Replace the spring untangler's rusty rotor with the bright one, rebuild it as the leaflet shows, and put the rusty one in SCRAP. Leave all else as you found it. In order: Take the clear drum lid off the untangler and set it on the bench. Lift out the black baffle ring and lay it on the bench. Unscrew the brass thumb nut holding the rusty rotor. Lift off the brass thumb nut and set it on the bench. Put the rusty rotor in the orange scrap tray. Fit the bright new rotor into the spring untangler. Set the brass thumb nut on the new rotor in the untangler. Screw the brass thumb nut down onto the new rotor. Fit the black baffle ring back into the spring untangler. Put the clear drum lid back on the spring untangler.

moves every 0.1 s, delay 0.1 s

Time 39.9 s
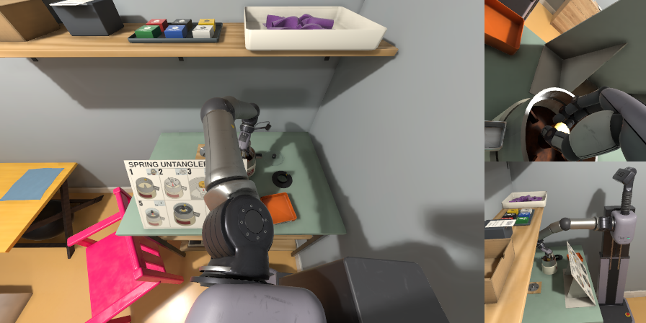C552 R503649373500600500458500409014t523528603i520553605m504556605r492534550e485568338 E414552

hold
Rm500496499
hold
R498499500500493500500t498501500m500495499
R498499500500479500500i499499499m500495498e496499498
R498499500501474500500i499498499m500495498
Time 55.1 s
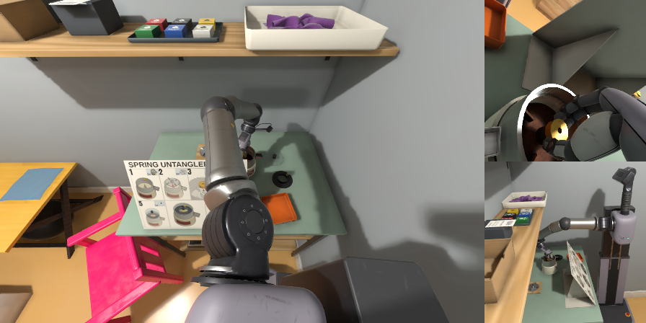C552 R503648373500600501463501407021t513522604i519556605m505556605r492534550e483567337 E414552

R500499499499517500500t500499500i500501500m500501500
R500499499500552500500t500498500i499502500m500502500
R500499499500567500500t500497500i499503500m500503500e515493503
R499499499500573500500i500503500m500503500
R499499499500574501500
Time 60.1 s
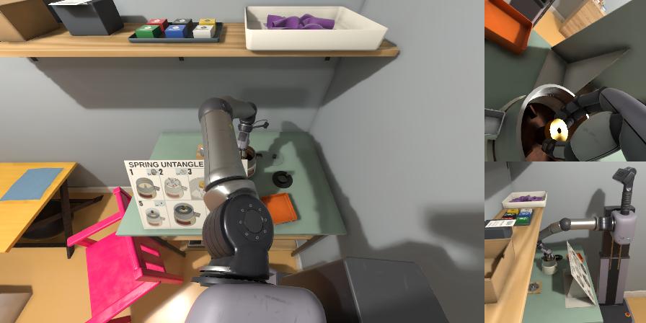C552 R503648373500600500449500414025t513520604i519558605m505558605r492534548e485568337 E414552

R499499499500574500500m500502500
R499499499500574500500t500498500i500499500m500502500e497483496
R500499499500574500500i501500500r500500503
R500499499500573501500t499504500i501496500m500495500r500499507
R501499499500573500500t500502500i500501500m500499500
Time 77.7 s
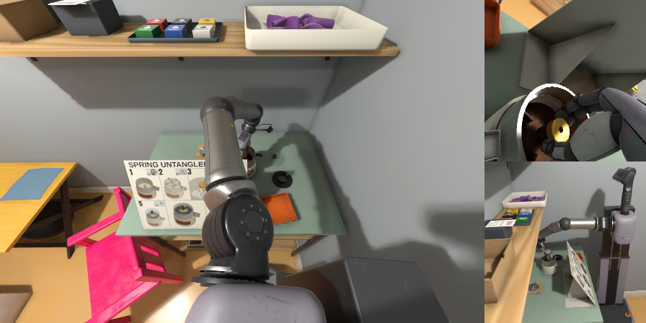C552 R503649373500600500425500433028t514519604i520560605m505560605r492534551e485567337 E414552

R500499499500574500500t500499500i500501500m500501500r500500501e496482496
R500498499500574500500t499504500i500497500m501497500r500500504
R500498499500574500500i500496500m501496500
R500498499500570500500t499504500
R500499499500550500500t500502499i500501500m500501500
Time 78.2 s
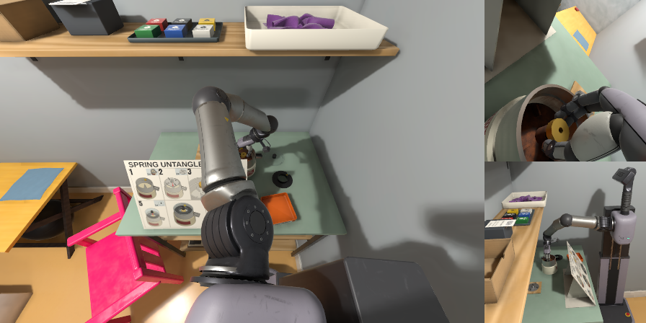C552 R503648373500600500405500531024t513520605i520557605m506558605r492534555e480558334 E414552

Rt501507498i500499499m500499499r500500499
R500499499500510500500t501512497i499496499m499496498r500500497
Rt501513497i499495499m500495498
Ri499495499m500495499
Rt502512497i499494499m500495499r500500498
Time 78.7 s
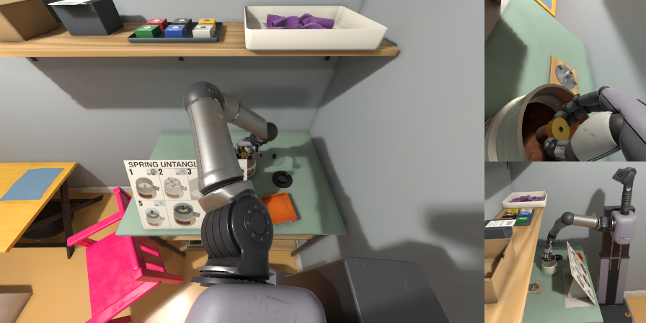C552 R503648373500600500415500553022t512523604i520558605m505557604r492534552e478556333 E414552

R499499500501487500500m500494499r500500498
R499499500501465500500r500500498
R499499500501444500500r500500498e517518510
R499499499500432500500
R499499499500428500500t499513497m500496499r500501498
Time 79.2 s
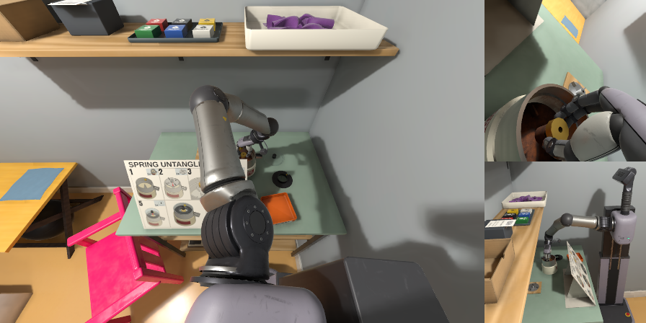C552 R503648373500600500400500506021t514522604i519557605m505556605r492534549e482561335 E414552

R499499498500427500500
R500499498500427500500
R500499498500426500500t499513496r499501499e505515504
R500499499500426500500
R500499499500426500500
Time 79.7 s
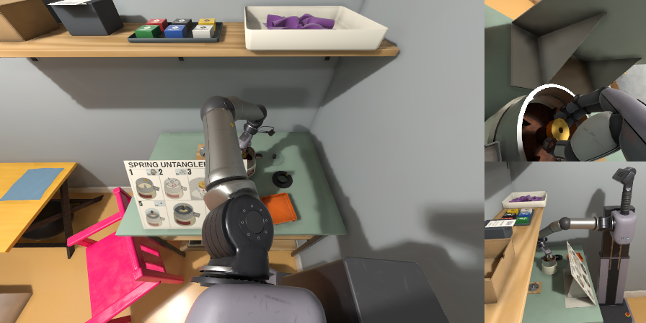C552 R503648373500600500445500417021t513523604i519557605m505556605r491536547e485567337 E414552

R500499499500439500500t500507498i500498499m500498499
R499498499500461500500t501500500i500499500m500499500r501499500
R499497499500495500500t500498500i500501500m500501500
R500497499500529499500t500497500i500503500m500503500
R500498499500554499500t499497500i500504500m500504500e519498504
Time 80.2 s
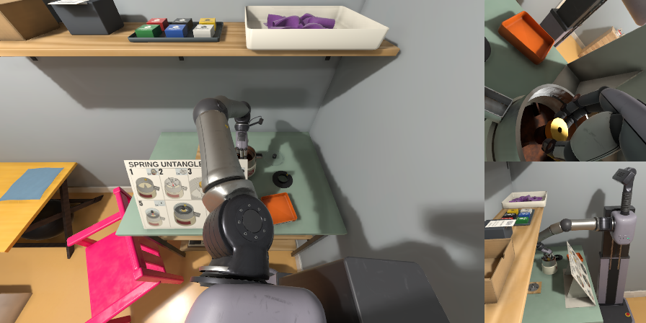C552 R503648373500600500484500401025t513520604i520558605m505558605r492535547e482568336 E414552

R500499499500567500500
R500499498500572501500t500498500i500501500m500502500r500500502
R500499499500574501500r500499505
R499499499500574500500t500499500m500501500
R499499500500574500500r500499505e492480494
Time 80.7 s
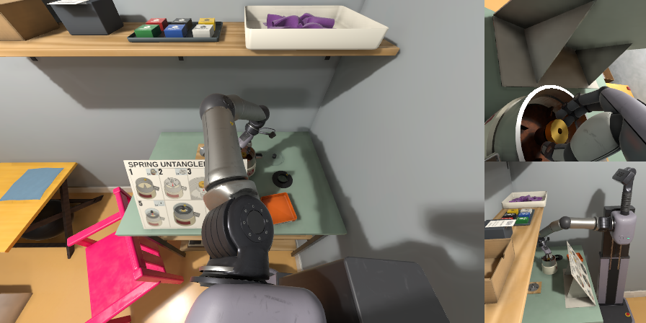C552 R503648373500600500408500460031t513518604i520561605m505561605r492534551e484564336 E414552

R500499499500574500500t500505500i500496500m500495500r499500504
R500498499500574500500m500495500
R501498499500548500500i500496500m500495500
R500498499500504500500t500501500i500501500m500500499
R500499499500462500500t501506499i500499500m500498499r500500499
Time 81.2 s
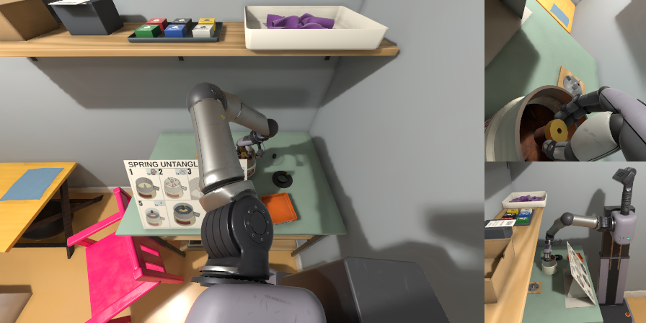C552 R503647373500600500407500537024t512520605i520557605m505557605r491534555e480557334 E414552

R500500500500438500500t501511497i500497499m500496498r500500497e518520510
R500500500500429501500t501514497i500495499m500495499
R500499499500427501500t500514497i499494499m500494499
R499499498500426500500r500500498
R499499498500426500500m500494498r500500498
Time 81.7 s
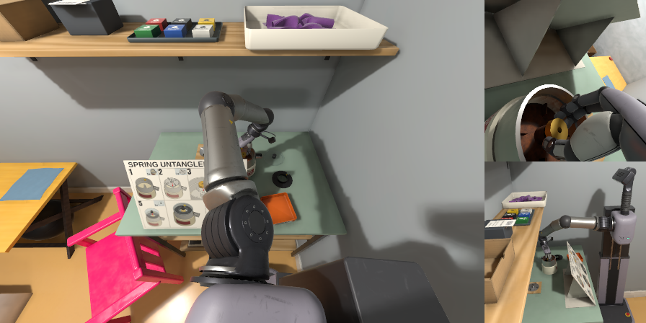C552 R502647373500600500416500446021t514522604i519556605m505556605r491534552e485565337 E414552

R500499499500426500500r500500498
R500499499500426500500t499513496r500501498e487506498
R500499499500451500500t500507498i500497499m500497499r500500499
R500499499500496500500t501500500i500499500m500499500r500500501
R500499499500538500500t500498500i500501500m500501500
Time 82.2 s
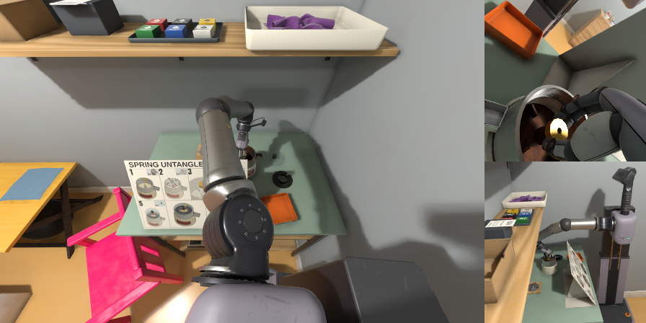C552 R503648373500600500479500402022t514521604i520556605m505556605r491534550e483568337 E414552

R500500499500562500500t500497500i500503500m500503500
R500500499500571500500t500497500i500504500m500504500e511491501
R499499499500573500500
R499498499500574500500t500498500m500502500r500500501
R500498499500574500500t499499500m500502500r500500502
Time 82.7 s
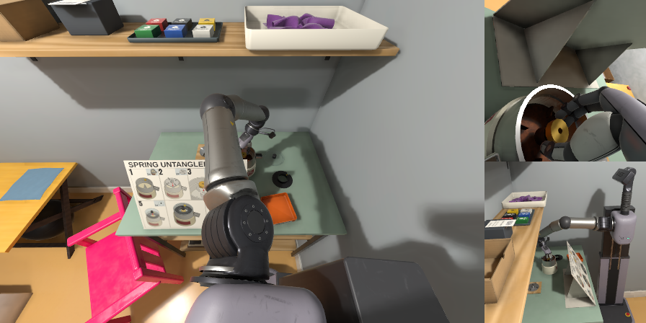C552 R502648373500600500408500460030t514518605i520561605m505560605r491534551e485564336 E414552

R500499500500574500500t499505500i500495500m500496500r500500504
R501499500500574500500t499506500e485474489
R500499499500548500500
R500498498501504500500t500503499i500500499m500501500
R500499499501462500500t501508498i500498499m500499499r500500499
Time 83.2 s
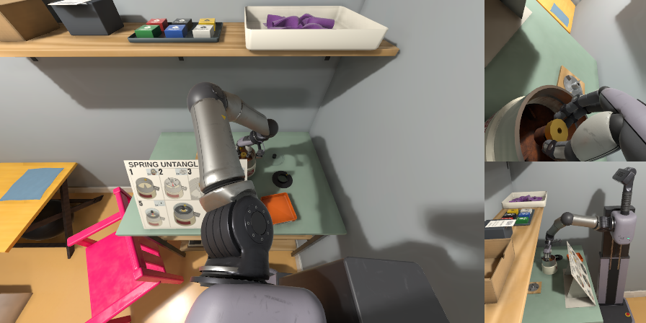C552 R503648373500600500407500537024t512521605i520557605m505557605r491534555e480557334 E414552

R500499500500438500500t502513497i499495499m500495498r500500498
R500499500500429500500t501513496i499495499m500495498
R499499499500426500500t500514496i499493498m500494498r500500498
R499499499500426500500t499513496r500500498e511519507
R499499499499425500500r500500498
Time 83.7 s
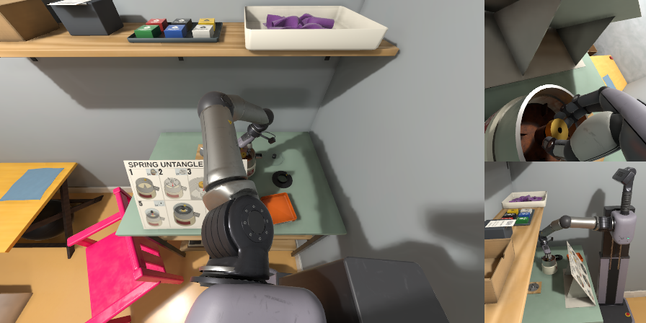C552 R503648373500600500415500447021t514522604i520556605m505556604r491534552e485565337 E414552

R500499499500425500500i499494499m500495499r500500498
R500499499500425500500t498514496r500500498
R499498499500450500500t499507498i500497499m500497499r500500499
R499499499499495500500t501500500i500500499m500499500r500500501
R499499499500537500500t501498500i500501500m500501500e514499504
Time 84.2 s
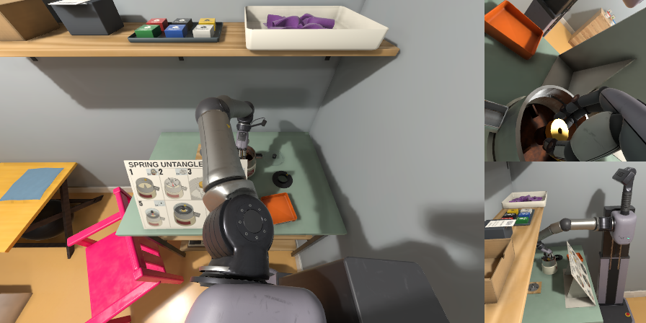C552 R503648373500600500481500402022t513522604i520556605m505556605r491534550e482568336 E414552

R500499499500562500500t500497500i500503500m500503500
R500499499500571500500
R500499499500573500500
R499499500500573500500t500499500i500501500m500502500r500500502
R500499500500574501500t499499500i500502500m500502500r500500503e493480494
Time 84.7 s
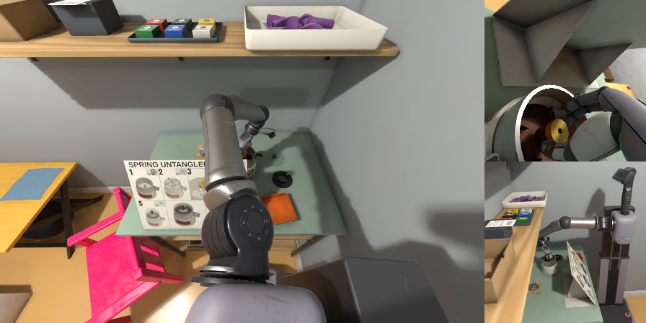C552 R502648373501600500409500460028t514518604i520559605m505559605r491534552e484564336 E414552

R500499499500574501500t499505501i500497501m500496501r500500504
R500498499500574500500i500497501m500496501
R501498498500561500500t500502500m500496500
R500498498500539500500t500503499i500500499m500500499
Ri500498500m500499500
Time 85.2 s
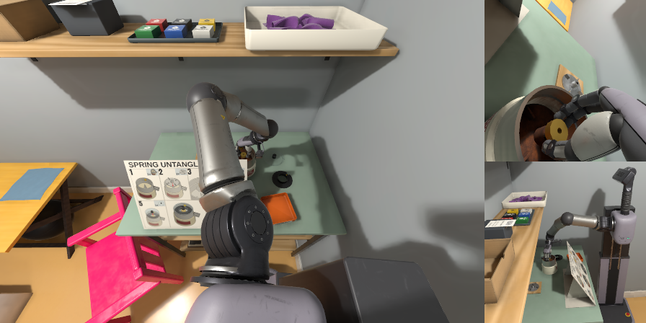C552 R503648373500600500411500545024t512520605i520557606m505557606r491534556e480557334 E414552

hold
Rt501508499i500496500m500495499r500500499
Rt501513497i499494498m500493497r500500497
R500500499500496500500t502515496i499493498m500492497
R499500500501480500500t501513496m500493497
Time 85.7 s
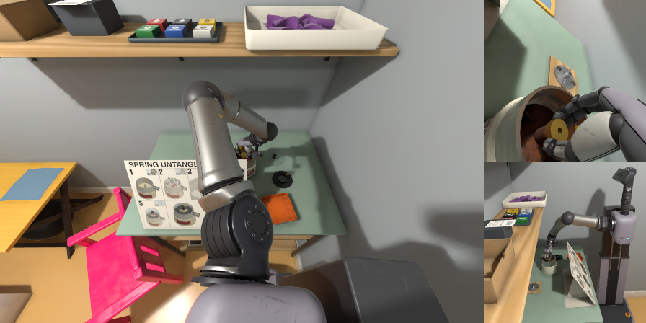C552 R503648373499600500415500553021t513522605i520556605m505556605r491534553e479555333 E414552

R499499500501461500500t501513496r500500498e514513508
R499499500501447500500t500512497i499495499m500494498r500500498
R500499499500441500500t500511498m500495499r500500498
R500499499500439500500t500513497r500500498
R500499499500439500500t500514496i499493498m500495498r500501498
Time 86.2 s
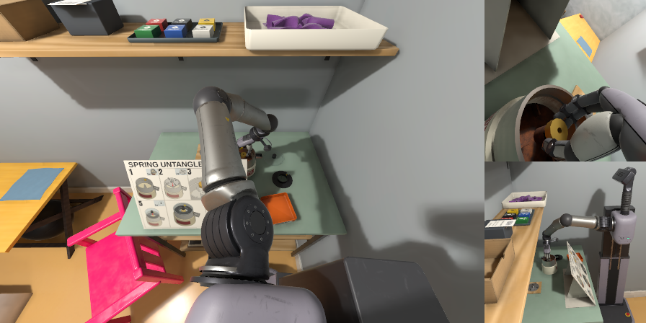C552 R503648373500600500401500488022t513522605i520556605m505556605r491534550e483562336 E414552

R500499499500439500500t500513497i499494499r500501498
R500499499500445500500t499509498i500496499m500497499r500500499
R500499499500477500500t500503500i500499500m500499500r500499500e505505502
R499499499500515500500t500499500i500501500m500501500r500499501
R500499498500544500500t500498500i500502500m500502500
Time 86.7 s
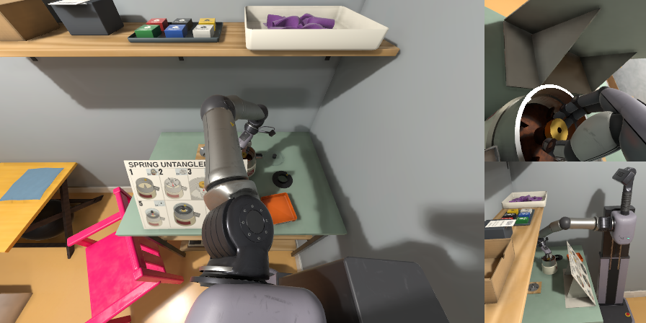C552 R503648373500600500421500439023t513521605i520557606m505557606r491534549e486566337 E414552

R500500499500557500500t500497500i500503500m500503500
R500499499500561500500t500496500i500505500m500504500e492482494
R499499499500562500500t500502500i500498500m500499500r500500506
R500499499500562500500t500509498i500494499m500495499r500500505
R500499499500555500500t500505500i500495500m500496500r500500505
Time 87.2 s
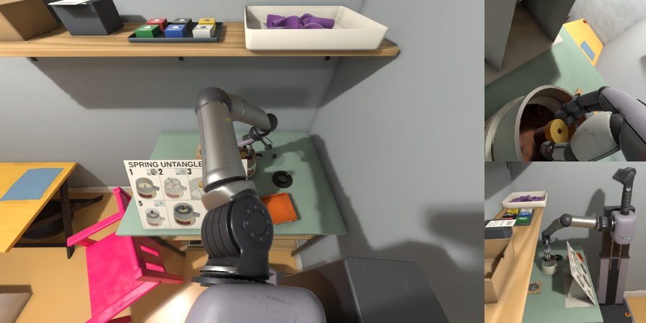C552 R503648373500600500402500518025t513520605i520557606m506558605r491534554e482559335 E414552

R500499499500519500500t500505499i500498499m500499499r500500501
R499499499500478500500t502510498i499496499m500497499r500500499
R500499499500446500500t503515496i499494498m499494498r500500497e515518509
R500499499500432500500
R500499499500428500500t500515496i499494498r500500498
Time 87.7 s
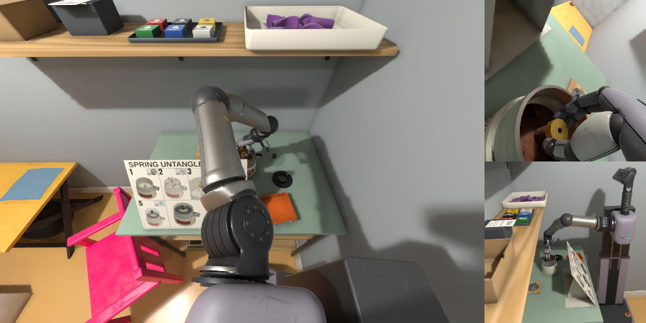C552 R502648373500600500400500507021t514522604i520556605m505556605r491534553e482559335 E414552

R500499499500427500500m500495498r500500498
R500499499500427500500r500500498
R500498499500431500500r500500498e502513503
R500498499500450500500
Rt500514496r500501498
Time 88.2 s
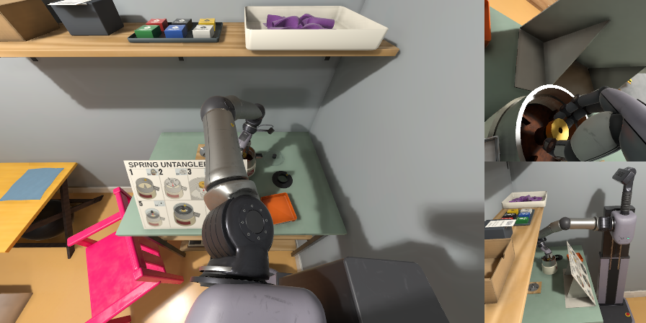C552 R503648373500600500447500415021t513522604i520556605m505556605r491534550e485567337 E414552

hold
hold
Rr500501498
hold
Rt501518494i499491498m500492497
Rt501519494r500501499
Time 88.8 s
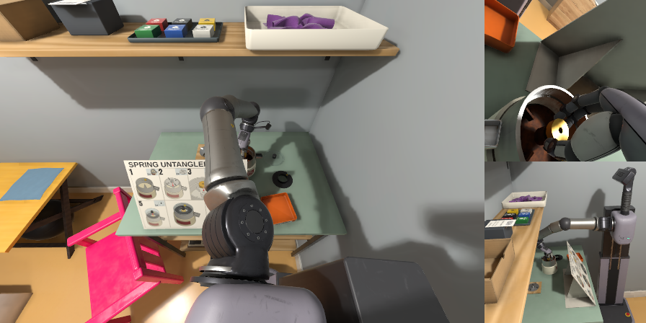C552 R503648373500600500454500411020t512523604i520556605m505556605r491536547e485567337 E414552

Rm500491497
hold
R499498499
hold
R499497499
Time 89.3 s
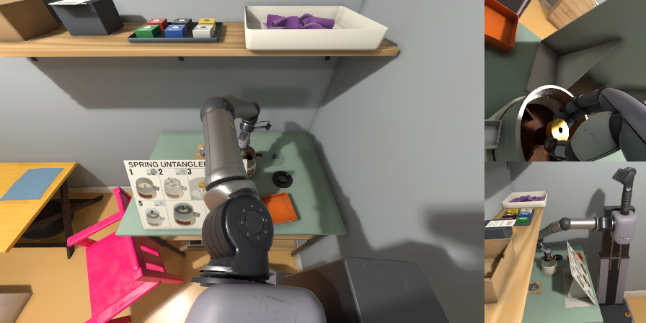C552 R503647373500600500454500411020t512523604i520556605m505556605r491536546e485567337 E414552

hold
R499497499
hold
R500498499
hold
hold
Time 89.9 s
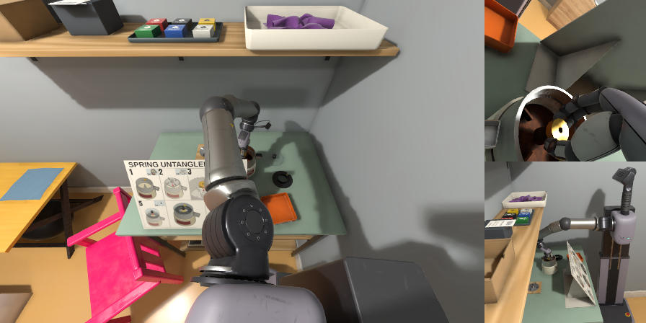C552 R503647373500600500454500411020t512523604i520556605m505556605r491536546e485567337 E414552

hold
R499491499
R501483497
R507473490500504500500
R517468480500508500500
R530474467500511500500
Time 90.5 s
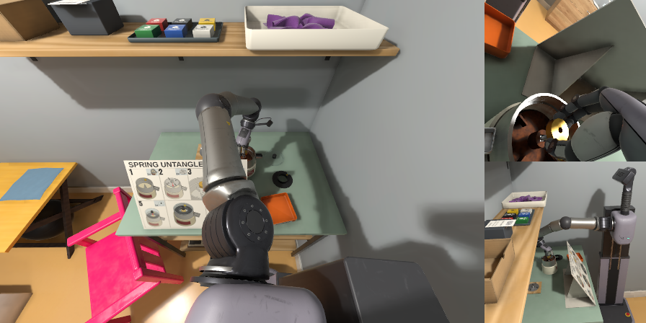C552 R505640371500600500451500413020t511523604i521556605m505556605r491536546e482563335 E414552

R541485457500512500500t503519494i498490497
R546499451500513500500e505494500
R546511452500514500500e512500503
R535530463500514500500e520510507
R522549476500514499500e527519510
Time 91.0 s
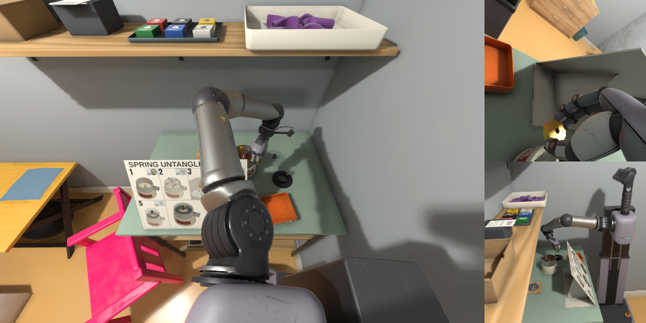C552 R522640354499600500436500423020t512523604i520556605m505556605r491536546e483561336 E414552

R510563488499513499500
R503568494499513499500
R500563497500511500500
R499553498501510500500
R498538499
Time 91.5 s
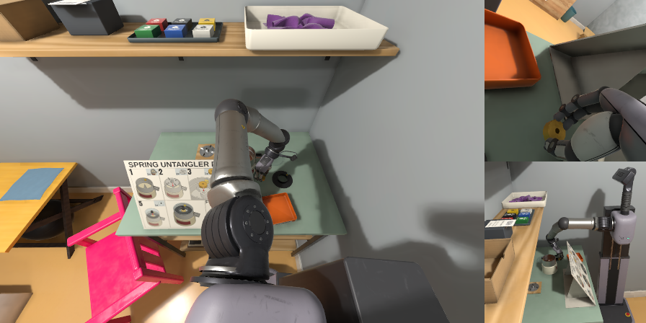C552 R524666351499600499424499435020t512523604i520556605m505556605r491536546e496572339 E414552

R499524499
R499515499
R499510499t502514496i498492498m500493498
R499506499t501505499i499497499m500498499
Rt500499500i500501500m500501500
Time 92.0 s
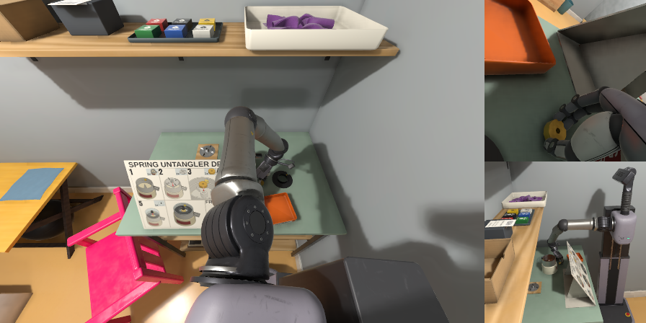C552 R524673351499600500422500438020t512523604i520556605m504556605r491536546e500576339 E414552

Rt500498500i500502500m500502500
Rt500497500i500504500m500503500
Rt500496500i500504500m500504500
Rt500493500i500506500m500506500r500499504
Rt501492500m501504500r500497505
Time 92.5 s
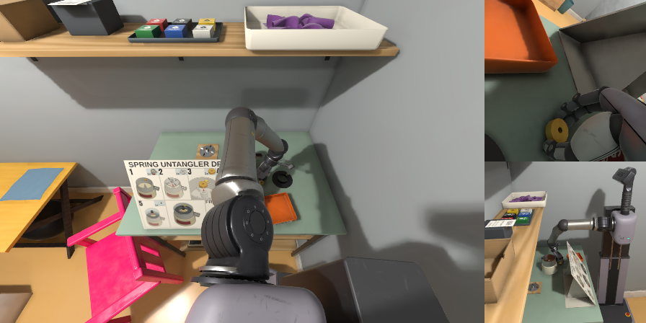C552 R524674351500600500422500438029t512519604i520561605m504561605r491536547e500576339 E414552

Rt501493500r500498506
Rt501495500r500499505
hold
Ri500501500r500500502
Rt500502500i499500500
Rt500511499i499496499m500496499
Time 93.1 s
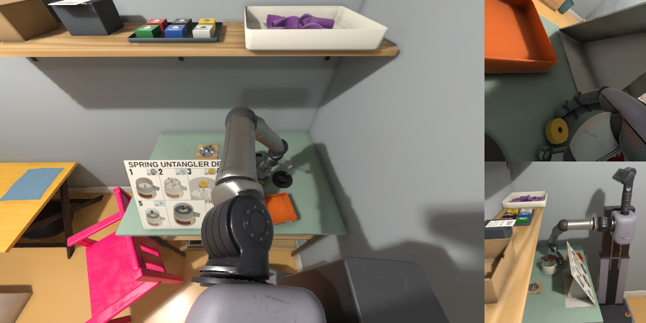C552 R524674351499600500422500438039t513512604i520564605m505563605r491534555e500576339 E414552

Rt501519497i499492499m500492498r500500498
Rt501520496i499490499m500491498
Rt500494501i501504501m500504501r500500501
Rt499489502i501506501m500506502
R500495499t499488502i501506501m500507502
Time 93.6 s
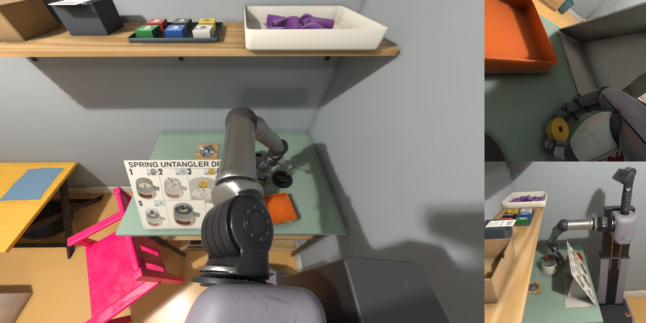C552 R524674351499600500422500438030t513519604i520561605m505562605r491534555e500576339 E414552

R500487499t499495501m500502501
R500472499500502500500t500499500i500501500
R499455499500506499500t500502499i500499499m500498499
R499441499500510500500t500503499i500498499e474473496
R499433499500512500500t500502500i500499500e473471494
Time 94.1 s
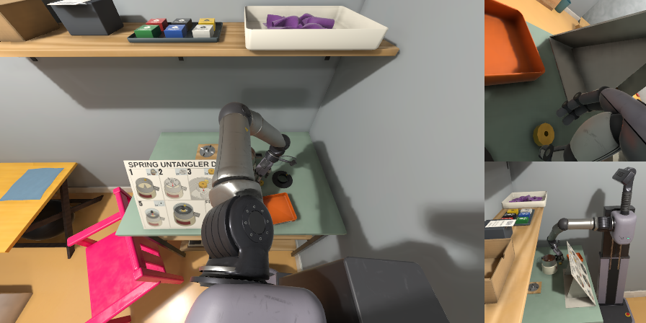C552 R524662351500600500419500442035t512515604i520563605m505563605r491534555e493570339 E414552

R497430501500513500500t500503500i500499500m500498500
R494430505500514500500t501509499i499496500m500495499r500500498
R484443515500514500500t500503500i500498500m500499500r501500500
R470463529500514500500t500499500i500500501
R459482541499513501500i500501501r500500501
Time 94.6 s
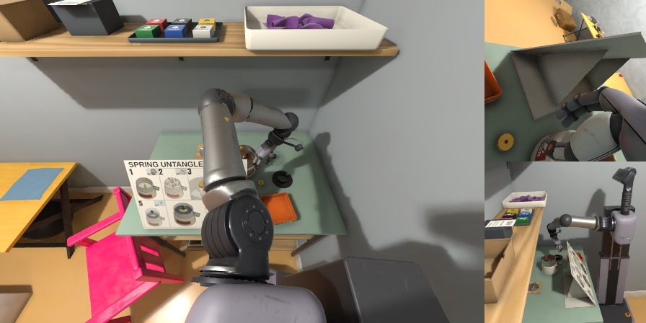C552 R520637355501600501409501458028t513520604i520561605m505561605r492534555e483560336 E414552

R452493548499513501500i500499500
R455497545500512501500i500499499
R463498536500510500500
R474499524501507500500
hold
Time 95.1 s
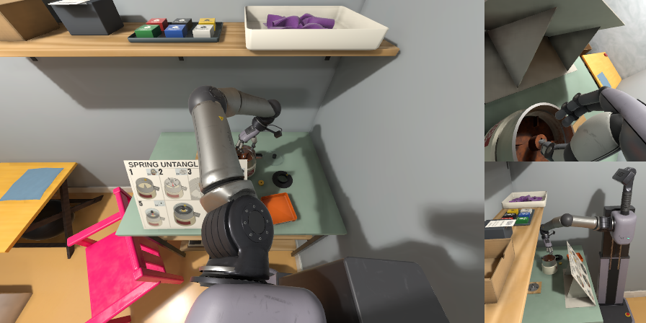C552 R504635372500600499404500473031t513518604i520561605m505561605r491534555e480559334 E414552

hold
hold
hold
R499500499
R500505499
R500512499e507503503
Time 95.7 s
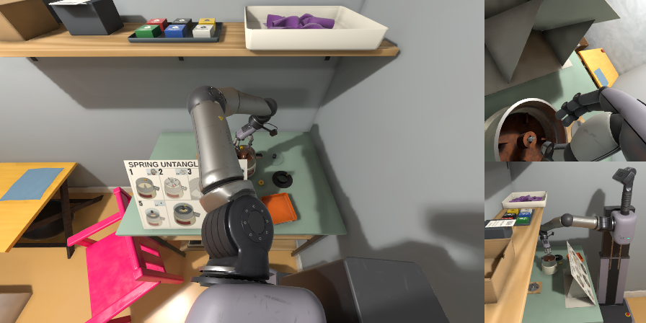C552 R503636373500600500403500474031t513518604i520561605m505561605r491534555e480559334 E414552

R500519499
R499523499
R499523499
R499521499
R500519499
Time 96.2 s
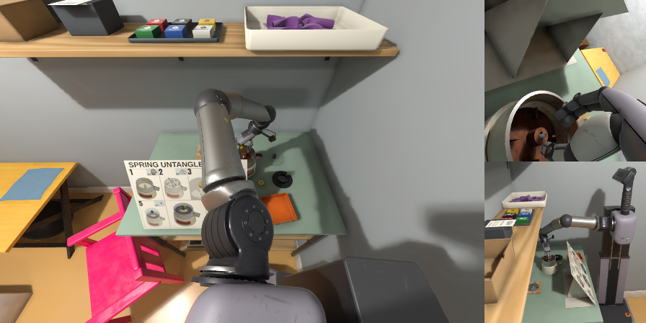C552 R503645373500600500403500474031t513518604i520561605m505561605r491534555e483562336 E414552

R500518499t500502500i500498500m500498500
R500517499t500505500
R499515499t500502500
R499510499t500506499i500498500m500497499
Rt500499500i500500501m500500501
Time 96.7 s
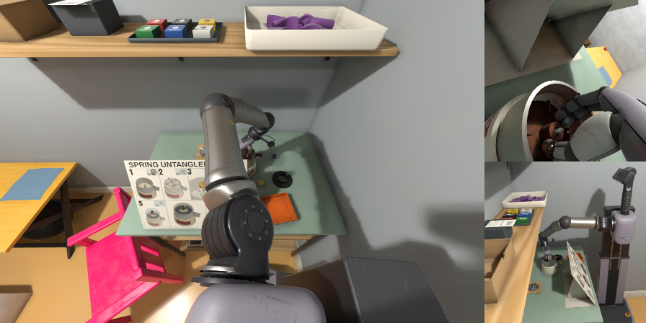C552 R503652373500600500403500474025t513521604i520559605m505559605r491534555e485565337 E414552

hold
Rt500501501i500497500m500497501
Rt500509501i500493500m500489500
Rm500494499
Rt500503500i500494500m500494500
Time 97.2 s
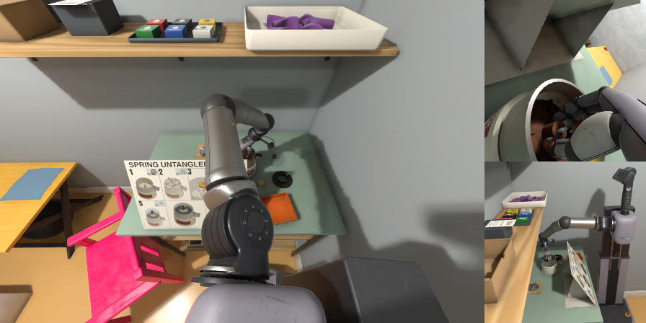C552 R503652373500600500403500474016t513525606i520554606m506553606r491534555e486565337 E414552

Rt500506498i500497499m500496498
Rt501514495i499494498m499492497r500500499
Rt502523492i498491497m499489495r500500497
Rt502525490i498489496m499488494
Rt501517494i499492497m500491496
Rr500500498
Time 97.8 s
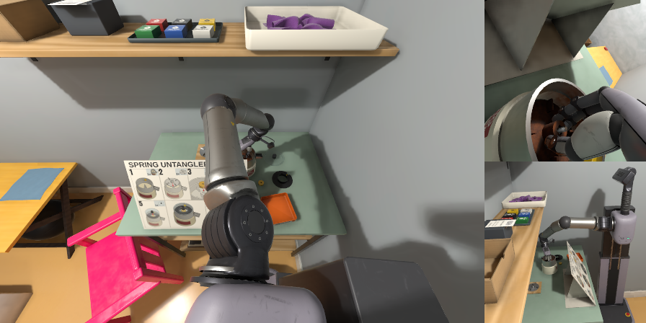C552 R503652373500600500403500474013t513526605i520553605m505552606r491534552e486565337 E414552

Rr500500498
Rr500500498
hold
Rr500501498
hold
R500495499
R500489499r500501498
